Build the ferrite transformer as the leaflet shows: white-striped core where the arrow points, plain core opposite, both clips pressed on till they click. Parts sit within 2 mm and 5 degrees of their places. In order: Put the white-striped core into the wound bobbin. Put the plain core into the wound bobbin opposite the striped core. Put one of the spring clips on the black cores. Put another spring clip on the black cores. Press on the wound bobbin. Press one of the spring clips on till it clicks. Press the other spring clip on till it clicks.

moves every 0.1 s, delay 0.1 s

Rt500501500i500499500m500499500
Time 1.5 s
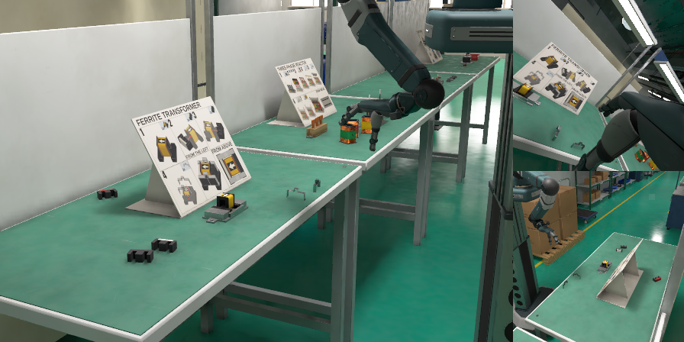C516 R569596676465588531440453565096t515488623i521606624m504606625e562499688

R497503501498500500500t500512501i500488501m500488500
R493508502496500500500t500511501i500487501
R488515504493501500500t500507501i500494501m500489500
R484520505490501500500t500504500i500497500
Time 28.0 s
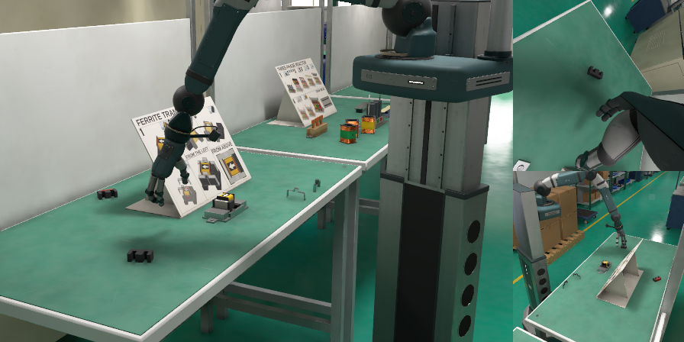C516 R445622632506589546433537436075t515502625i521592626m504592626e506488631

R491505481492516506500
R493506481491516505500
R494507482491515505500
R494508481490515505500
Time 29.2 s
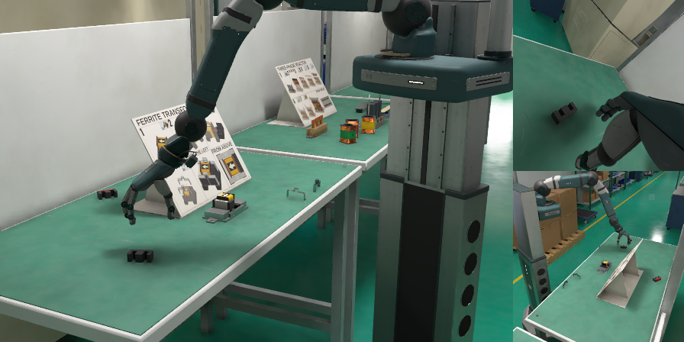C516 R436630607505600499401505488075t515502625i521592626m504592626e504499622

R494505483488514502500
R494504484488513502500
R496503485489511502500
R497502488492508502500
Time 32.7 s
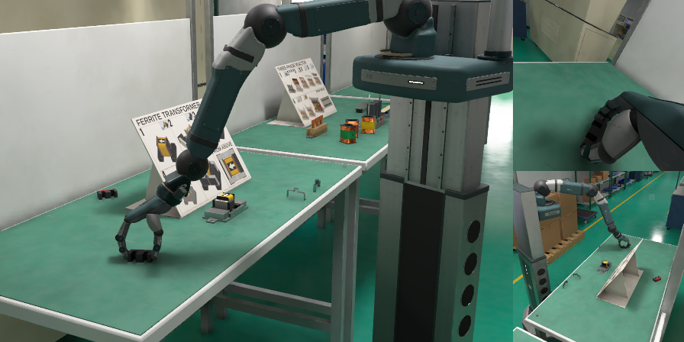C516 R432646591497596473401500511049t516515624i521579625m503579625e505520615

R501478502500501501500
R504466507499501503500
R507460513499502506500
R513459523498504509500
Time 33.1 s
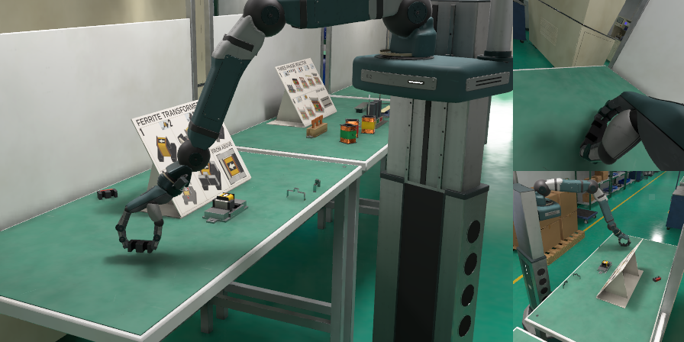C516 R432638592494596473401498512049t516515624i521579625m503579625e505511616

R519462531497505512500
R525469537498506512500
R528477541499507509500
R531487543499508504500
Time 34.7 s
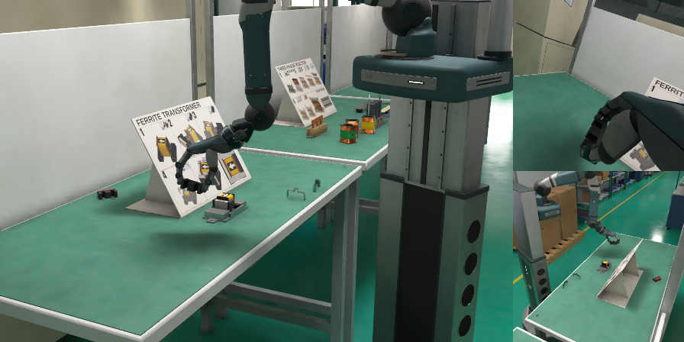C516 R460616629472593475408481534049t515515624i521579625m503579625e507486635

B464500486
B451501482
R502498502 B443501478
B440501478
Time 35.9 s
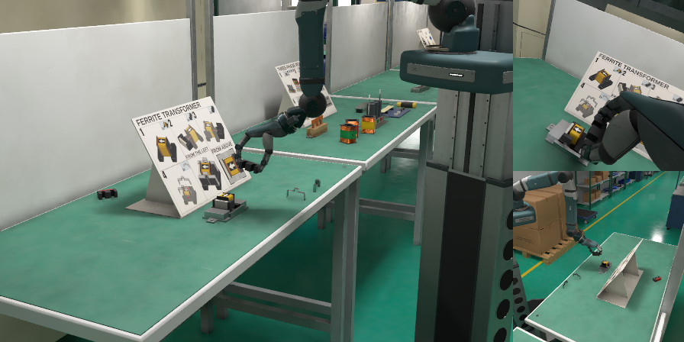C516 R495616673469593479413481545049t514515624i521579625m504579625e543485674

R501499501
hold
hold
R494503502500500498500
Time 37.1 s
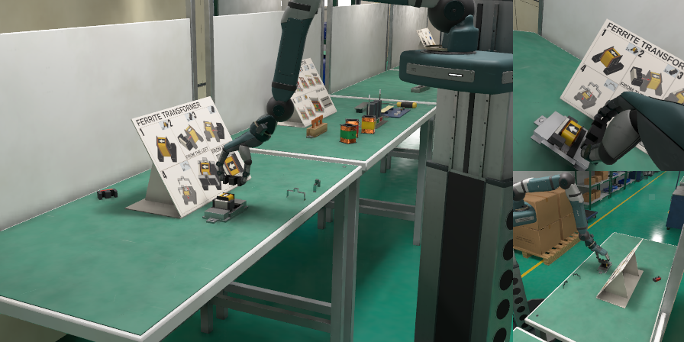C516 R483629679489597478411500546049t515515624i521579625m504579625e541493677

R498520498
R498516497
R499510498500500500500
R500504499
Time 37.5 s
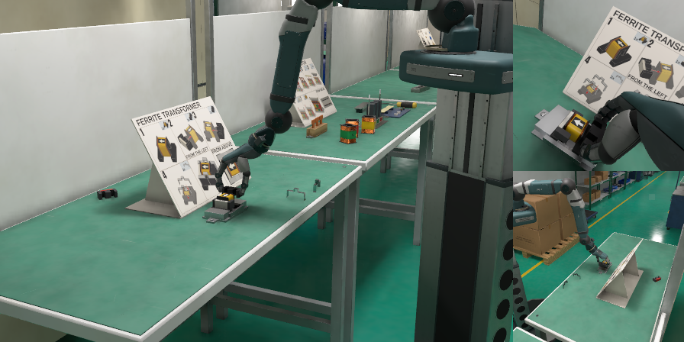C516 R482636679489597478411500546049t515515624i521579625m504579625e539501677

hold
hold
R500500500
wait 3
R500501500
R500503500501499500500
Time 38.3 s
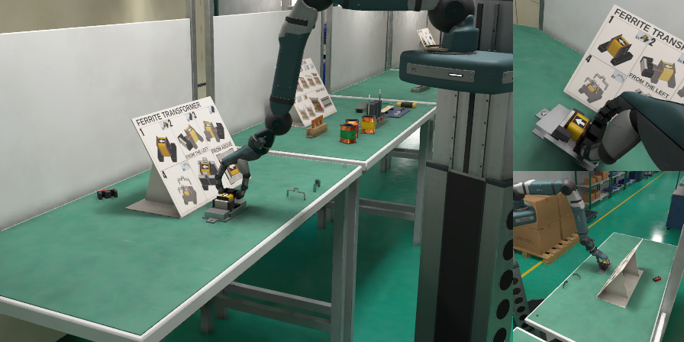C516 R482637678489597478411500546049t515515624i521579625m504579625e539502676

R499505500
R499505499
R499505499
R499504498
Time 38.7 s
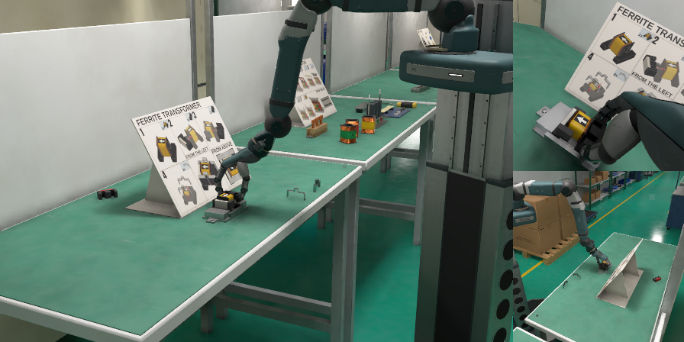C516 R482639678489597478411500545049t515515624i521579625m504579625e539504676

R499503498500500500500
R499502497
R498500496
R498500495499500500500
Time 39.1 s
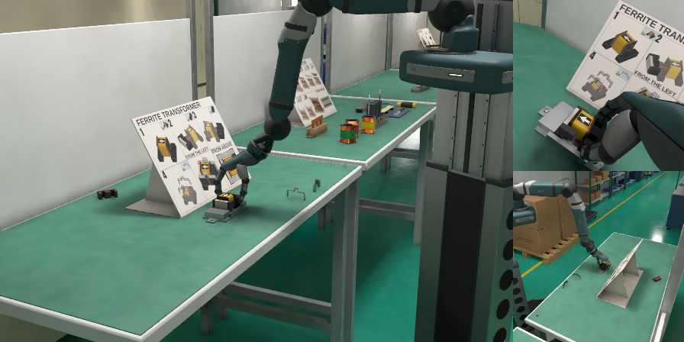C516 R481640677489597478411500545049t515515624i521579625m504579625e538506676

R497500494
R497500494500499500500
R497500495500499500500
R498500495
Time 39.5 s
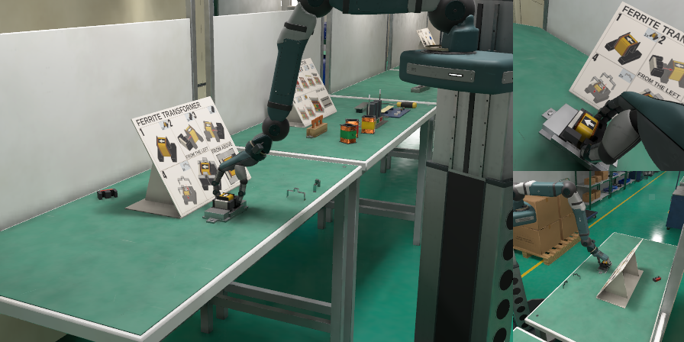C516 R480640675489597477410500544049t515515624i521579625m504579625e538506674

R498500495
R498500495499500500500
R498500496
hold
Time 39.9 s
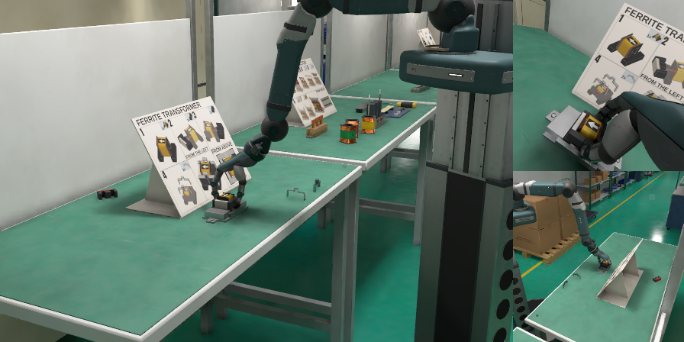C516 R479640673489596476410501544049t515515624i521579625m504579625e538506673

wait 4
Rt501515498i500490499m500494499
Rt500501500i500499500m500499500
Rt500498500i500502500m500502500
Rt500497500i500504500m500504500
Rt500492500i500508500m500508500
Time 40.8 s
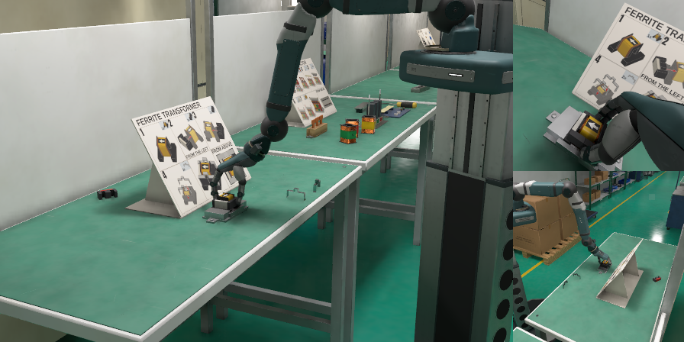C516 R479640673489596476410501544053t515512625i521581625m504581626e538506673

Ri500507500
Rt500496500i500503500m500503500
hold
Rt500501500
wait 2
R500491501
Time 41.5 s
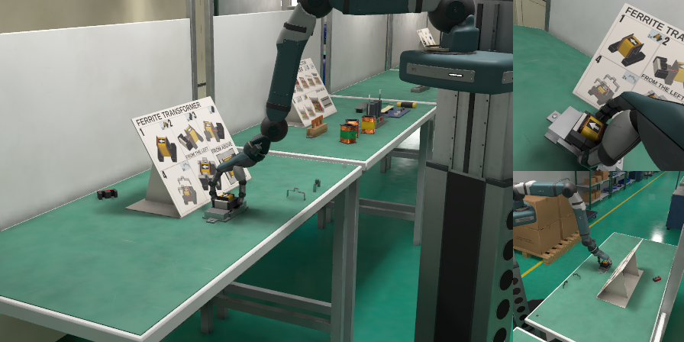C516 R479640673489596476410501544065t515506625i521587625m504587626e538506673

R501481502500501501500
R503471507499503501500
R505465513498506502500
R508464521496509503500
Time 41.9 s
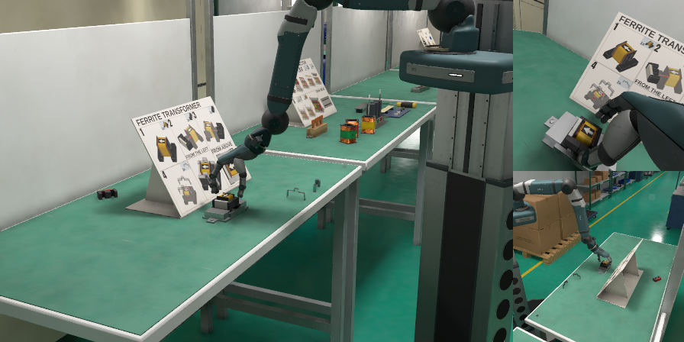C516 R479633674487596476411500546065t515507625i521587625m504587626e539500674

R512467528495513504500
R513471533494515505500
R513475536494515504500
R511478538494515503500
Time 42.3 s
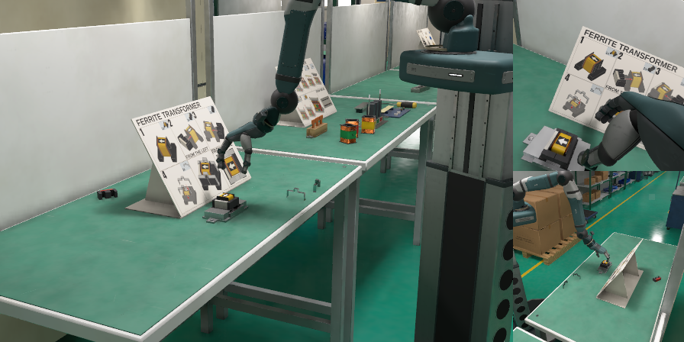C516 R483619685477593472420498560065t515507625i521587625m504587626e543487680

R508479540494515501500
R506482543493515499500
R504486545493516498500
R505496546493515498500
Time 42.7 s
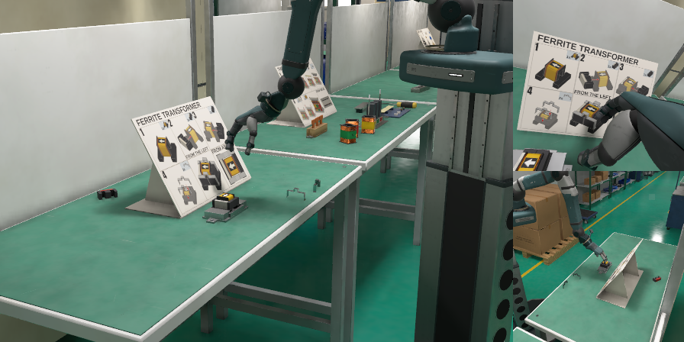C516 R487610701469590470436503576065t515507625i521587625m504587626e548479689

R507505544494515498500
R508513540494513498500
R508517535495512498500
R508516527497509499500
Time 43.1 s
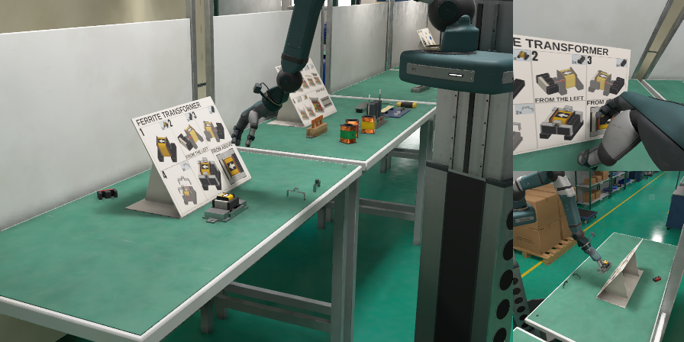C516 R489611719464588468454513588065t515507625i521587625m504587626e552480698

R507512520498507500500
R504505512
hold
R501500501500500500500
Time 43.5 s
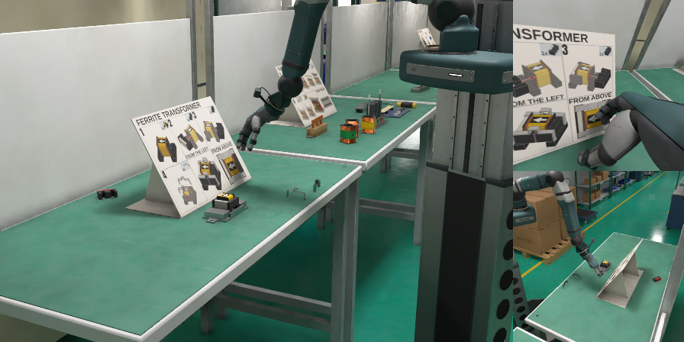C516 R491616727462587468463517591065t515507625i521587625m504587626e552485703

hold
hold
Rt501498500i500503500m500495498
Rt500493501i498509501m501478490
Rt500486500i496515500m501464472
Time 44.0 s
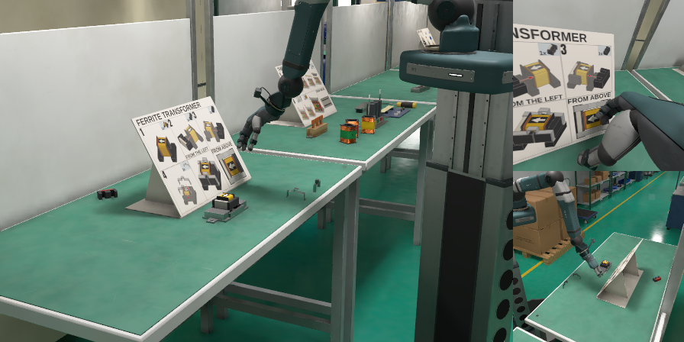C516 R492616727462587468463517591065t515506625i521588626m504583624e552485703

Rt500484498i495515498m502465460
Ri498509498m500480462
hold
Ri498502499
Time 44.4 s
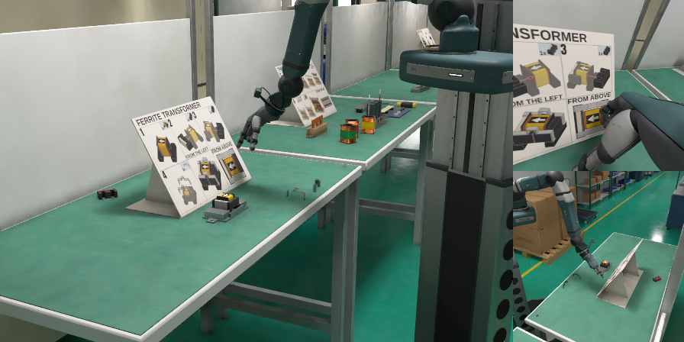C516 R492616727462587468463517591070t515489623i517605624m506544580e552485703

Rm500500496
Rm500500498
B495500506
B485500516
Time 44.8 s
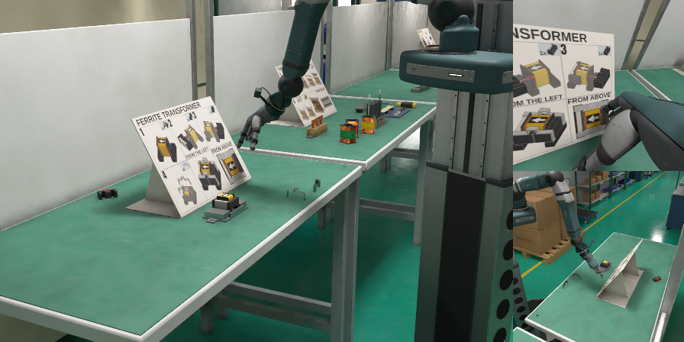C516 R492616727462587468463517591071t515488623i515606624m506544574e552485703

B474499527
R502499501 B464499537
R501499500 B455498547
B447497556
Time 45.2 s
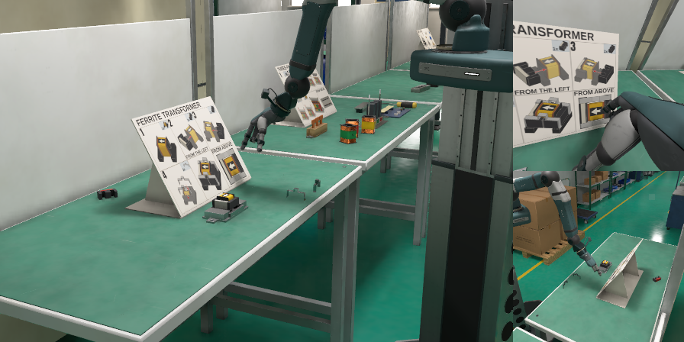C516 R497616721465587465455517588071t515488623i515606624m506544574e558485703

R500500499 B441497563
B436496567
B432496572
B431495574
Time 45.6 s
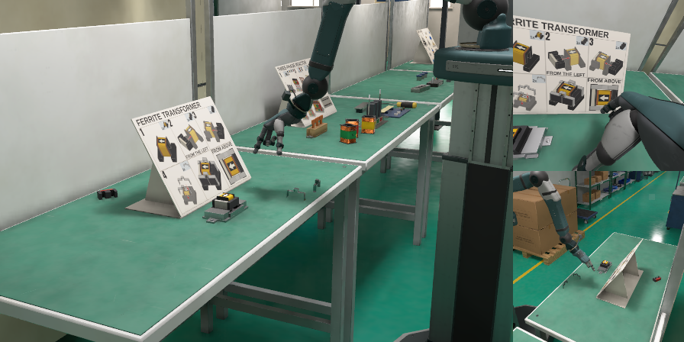C516 R510616709472587459439517577071t515488623i515606624m506544574e573485703

B431495574
B432495572
B436496567
B441496562
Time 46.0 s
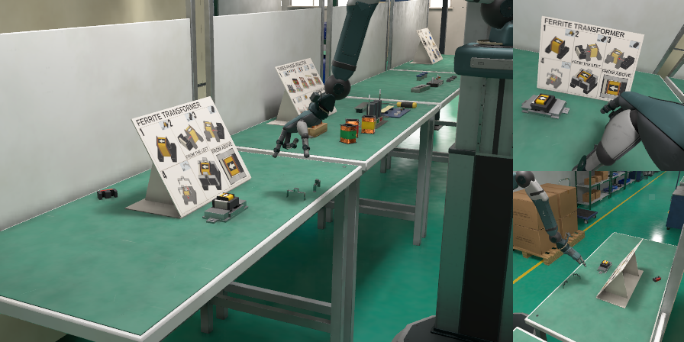C516 R527616701481587454424517563071t515488623i515606624m506544574e589485708

B448497555
R499500499 B456498545
B466498536
R499500500 B476499526
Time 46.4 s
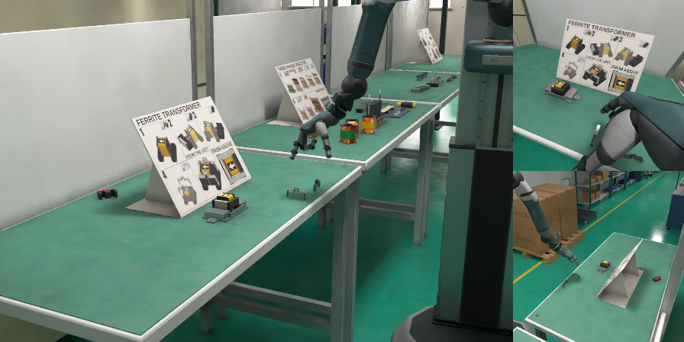C516 R540616697489587451415517550071t515488623i515606624m506544574e602485714

B486499514
R499501500
hold
hold
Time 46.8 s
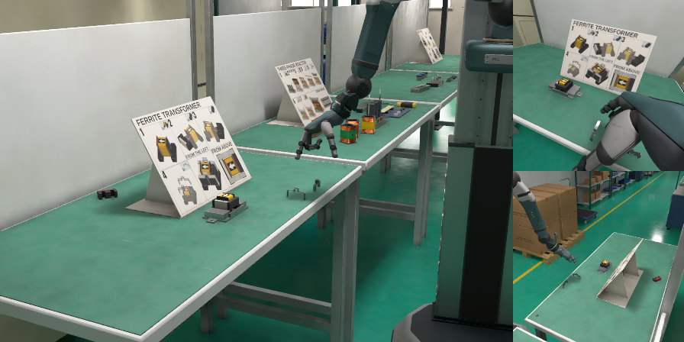C516 R542616697490587451414517547071t515488623i515606624m506544574e605485717

hold
hold
hold
hold
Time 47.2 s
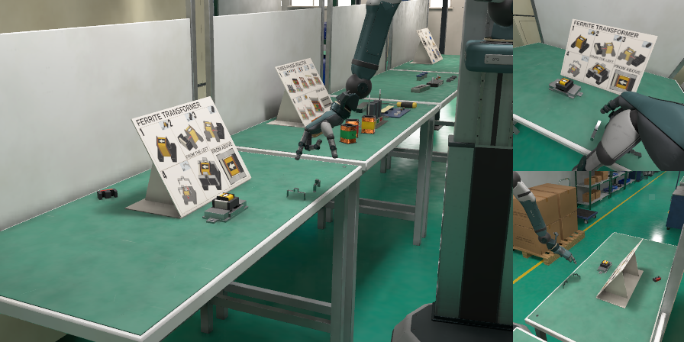C516 R543616697490587451413517547071t515488623i515606624m506544574e605485717

hold
hold
B500500500
hold
hold
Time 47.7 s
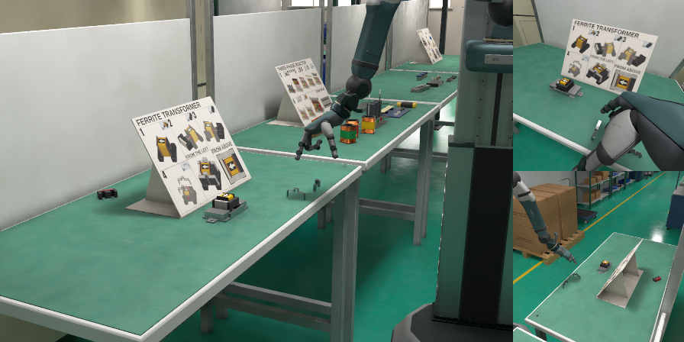C516 R543616696490587451413517547071t515488623i515606624m506544574e605485716

hold
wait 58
R497506505500501503500t500510502i500490502
R493512512499503505500
R489519519498504508500t500508501i500491501
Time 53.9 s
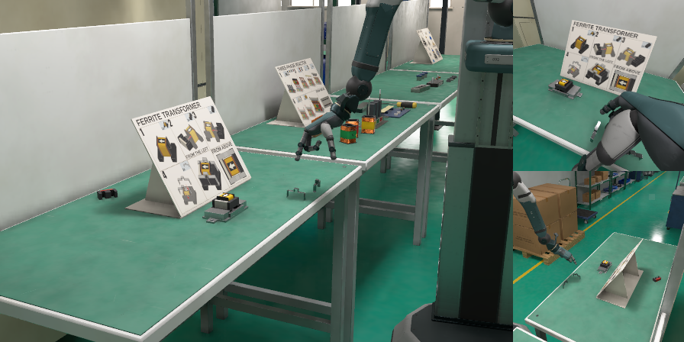C516 R542618698488586451413515548064t515493624i515600625m506544574e605486717

R486524524498505511500t500504500i500496500
R487526525499505511500t500502500i500497500
R488525523499505510500t500511501i500489501m500500498
R492522516499503507500t500503500i500496500m500499500
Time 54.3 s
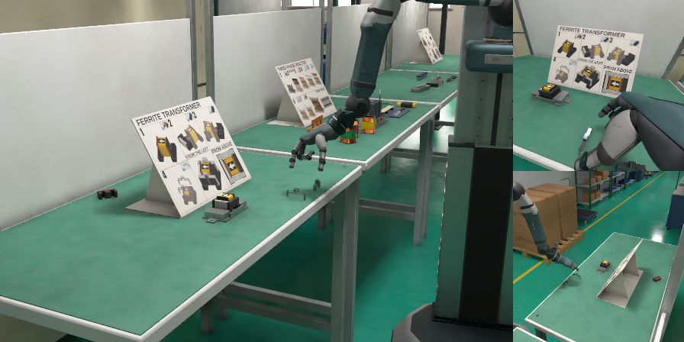C516 R536627707473583451416504553054t515499625i515593625m506544574e601498722

R496519509500502504500t500499500i500503500m500500501
R499511504t500495499m500500501
hold
hold
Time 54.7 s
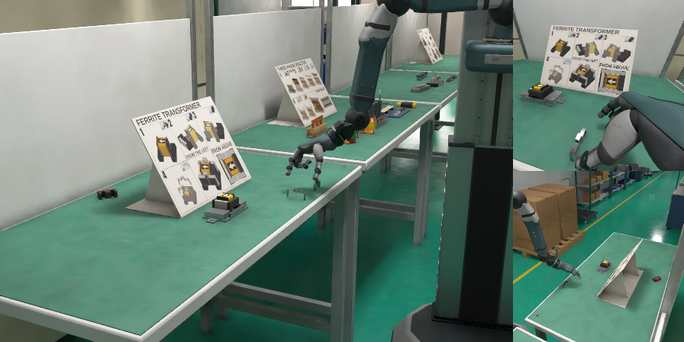C516 R534634710468581451417500555053t515501625i515594626m506544574e599508724

R500500501
hold
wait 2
R498506496500500500500
R496513492499499500500
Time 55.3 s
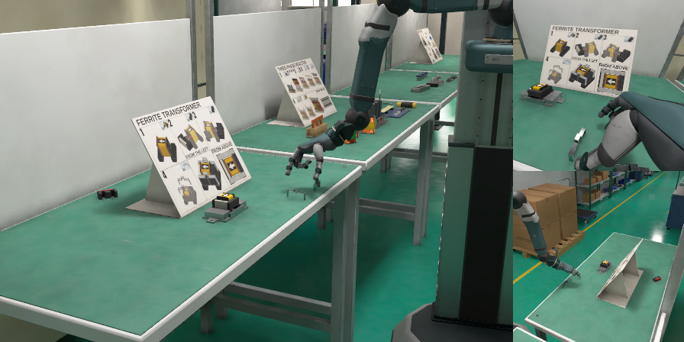C516 R534634710468581451417500555054t515500624i515594626m506544574e599508724

R493518489
R493520488500498500500t500506500i500497500
R493518489500498501500
R494515491500498501500i500497500
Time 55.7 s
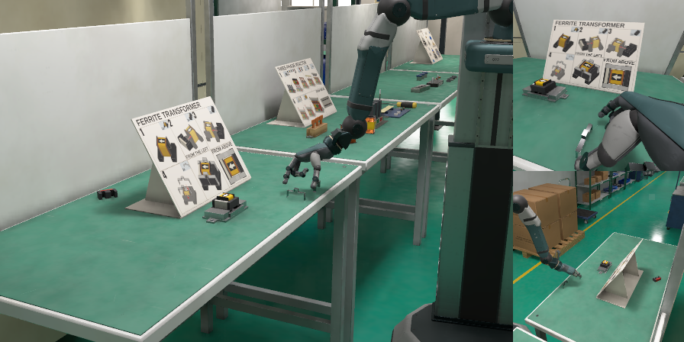C516 R532639707468580450416501554054t515500624i515594626m506544574e599516722

R496510494t500503500i500497500
R498506496i500497500
Ri500497500
R500501500t500505500i500497500m500500499
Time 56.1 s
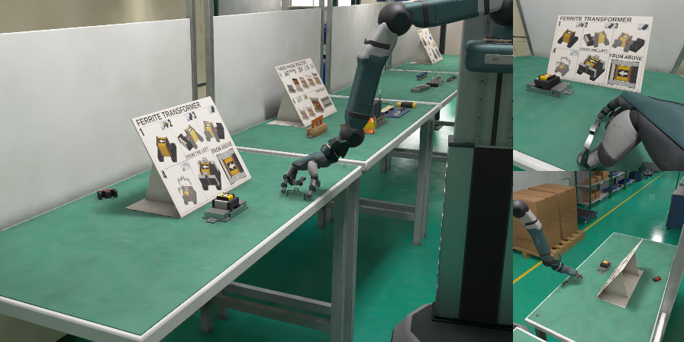C516 R529645703469580449415500552045t515506624i515589626m506544574e600522721

Rt500501500i500499500m499500500
Rt500505500i500496500m500500499
Rt500504500m500500501
Rt500504500
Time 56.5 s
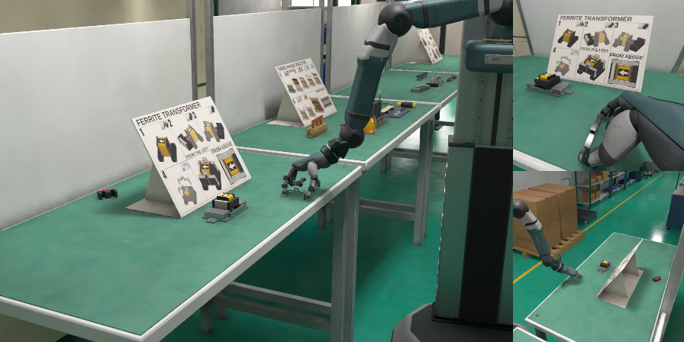C516 R529646703469580449415500552039t515510624i515585626m506544574e600522721

Rt500504500i500496500
hold
Rt500502500i500498500m500500499
Rt501509499i501491499m500500497
Rt501516498i501484498
Rt501518498i501483498m500500497
Rt501520497i501481497m500500497
Rm500500497
Rm500500497
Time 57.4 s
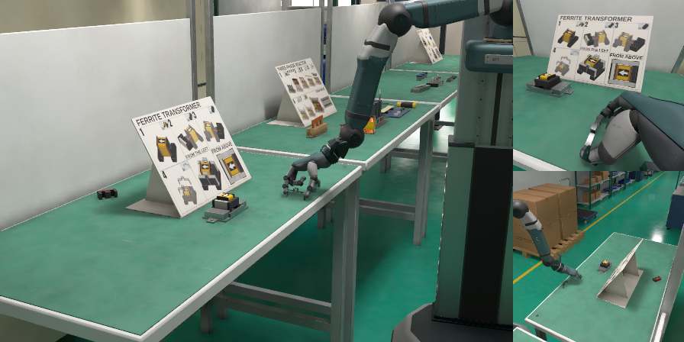C516 R529646703469580449415500552034t515514624i515582625m506544570e600522721

Rm500500497
R501495500
R502486501m500500497
R506477506500501498500
R513470512500502497500m500500497
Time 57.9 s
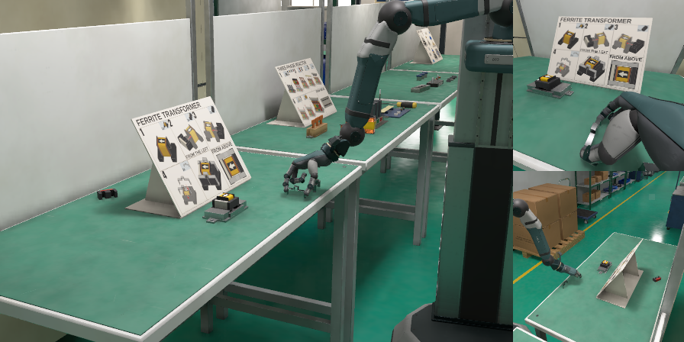C516 R530643703469580449415500552034t515514624i515581625m506544566e600519721

R521468518501503495500
R528471523501504494500
R533476525501504493500m500501499
R537480526501505492500
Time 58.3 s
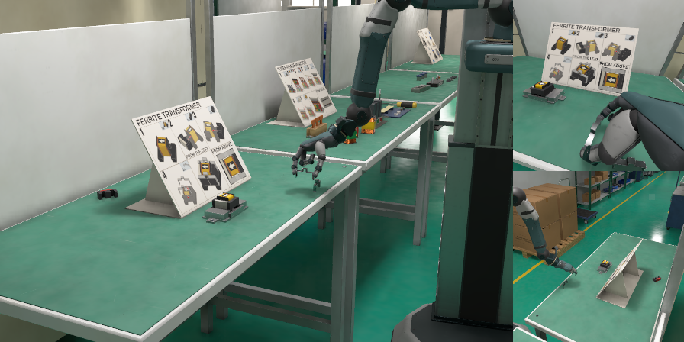C516 R538631711472582451417505556034t515514624i515581625m506544563e600502724

R539483527500505492500
R540485528500506493500
R541487528500506494500
R541489528500507494500
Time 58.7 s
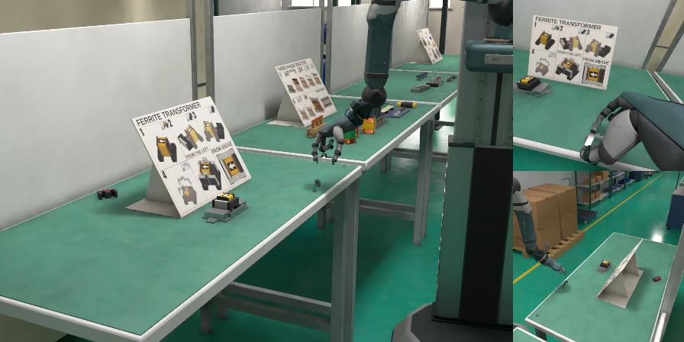C516 R554623722476585453423512562034t515514624i515581625m506545563e602489731

R541492528500507495500
R542495528500508497500
R543497528500508498500
R543498528500509499500
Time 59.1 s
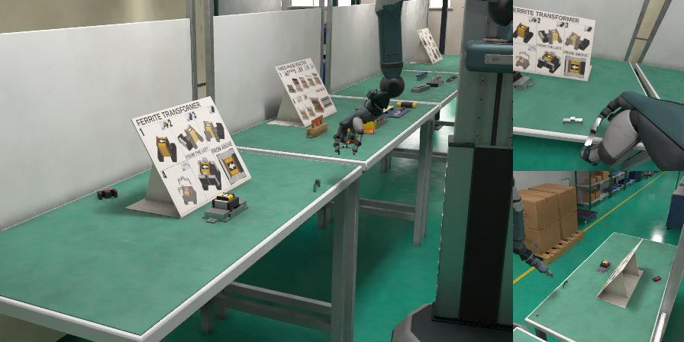C516 R572619733477586455430517570034t515514624i515581625m506545563e605482739

R542499529500510499500
R542499530500511500500
R539498530500511500500
R533496529500511500500
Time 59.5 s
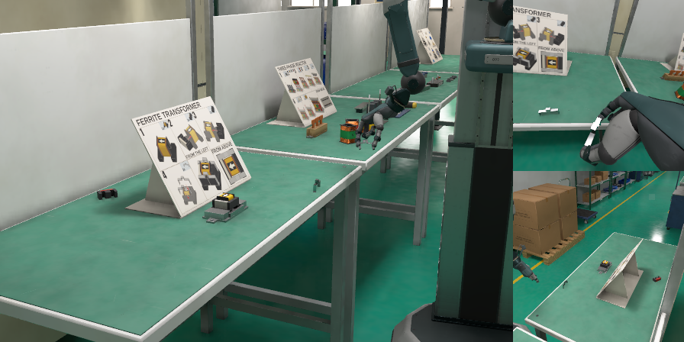C516 R590618745471586459441518579034t515514624i515581625m506545563e607483750

R526496525500510500500
R520497519500508500500
R514498512500505499500
R506499506
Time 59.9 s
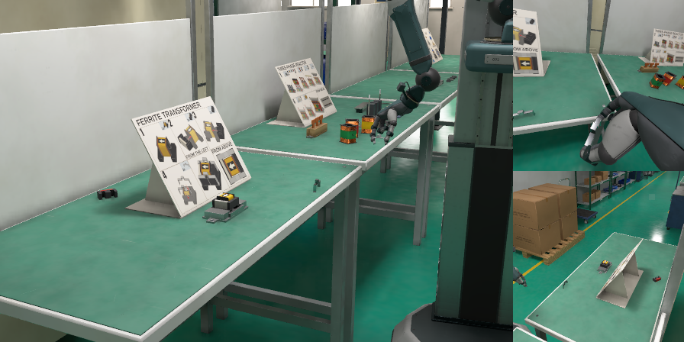C516 R601617755465586463453518586034t515514624i515581625m506545563e610484761

hold
R500500501
hold
hold
hold
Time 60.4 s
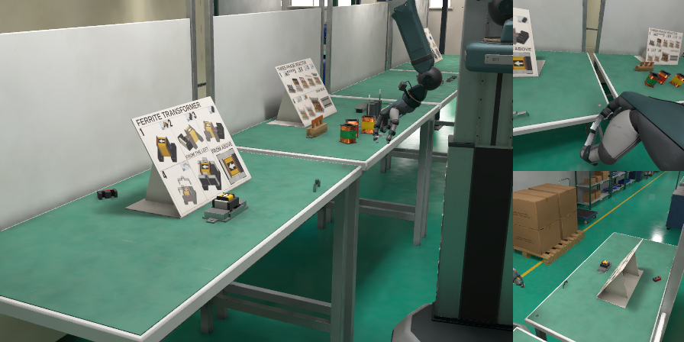C516 R603617757465587464455518587034t515514624i515581625m506545563e611484763

B502500498
B507500496
B513500493
B518500490
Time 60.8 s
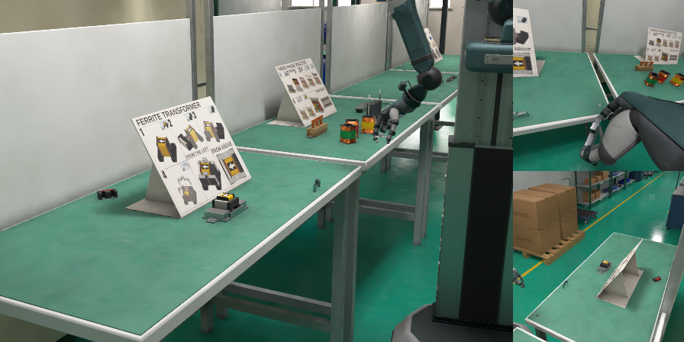C516 R602616756465587464455518588034t515514624i515581625m506545563e611484762

B522500487
B527500484
Rt500520497i502481498 B532499480
B537499477
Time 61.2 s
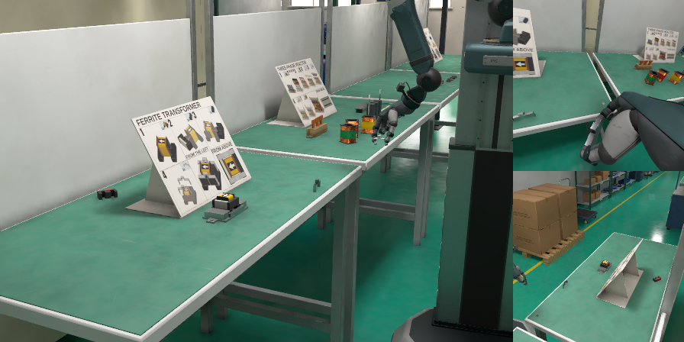C516 R600616750464587466459518589034t515514624i515581625m506545563e609484756

B542499476
B546499475
R500500500 B550499471
B553498469
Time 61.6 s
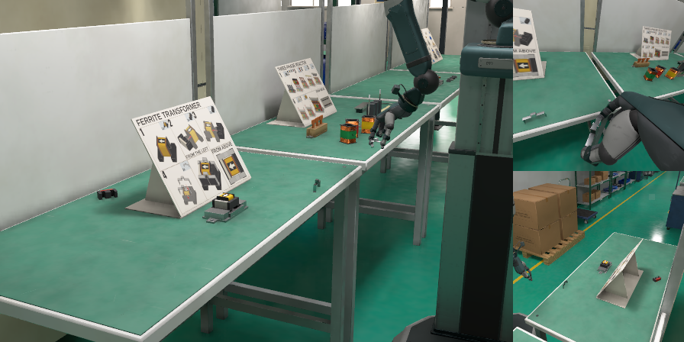C516 R595617739461587469466518592034t514514624i515582625m506545563e604484746

B557498466
B561498465
B564498464
B567498461
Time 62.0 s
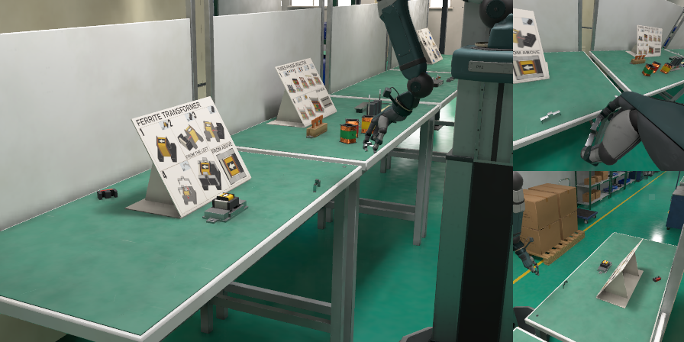C516 R587616725458587473475518595034t514514624i515582625m506545563e597484731

B568497460
B571497458
B574497458
B575497458
